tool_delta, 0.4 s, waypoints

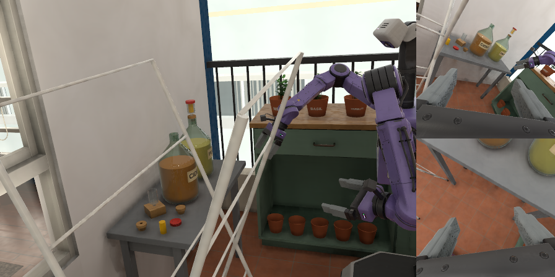R 197 599 1562, -56 83 -5, -33 -17 93, 94. L 323 525 962, -65 12 75, 67 -38 64, 94. Base. Camera 780, -3 32 95, 100 9 0

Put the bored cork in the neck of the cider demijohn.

R500499501500500500500 L499499500501500500500 B618513635
